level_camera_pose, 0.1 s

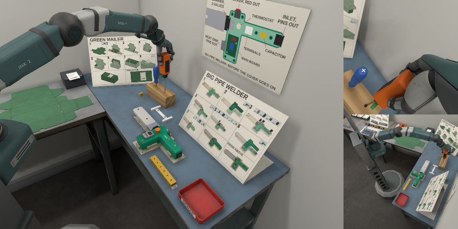R -29 466 1057, 1 100 1, 64 -2 77, 36, tips 14 20 124, 21 73 125, 4 70 125. Base. Camera 1520, 1 61 80, 100 -1 0
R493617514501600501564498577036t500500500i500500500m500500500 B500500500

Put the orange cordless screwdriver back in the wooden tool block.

R493619514501600501564499577022t504536488i499480494m500486495
